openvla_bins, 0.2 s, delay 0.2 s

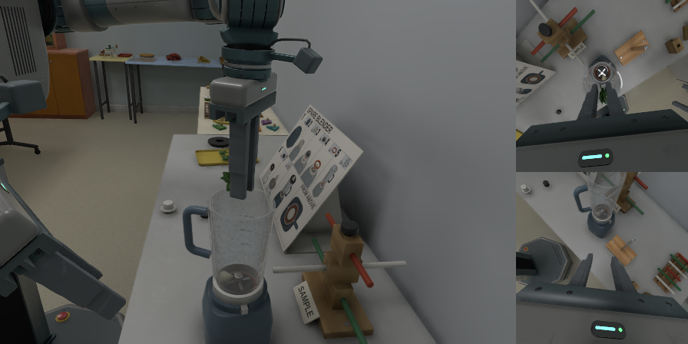R -173 127 363, 29 65 70, 73 33 -60, 44. L -24 22 519, -6 91 42, -35 37 -86, 20. Base. Camera 550, 6 -91 -42

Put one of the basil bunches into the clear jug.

128 128 128 128 128 128 88 126 155 140 128 128 128 36 128 128 128
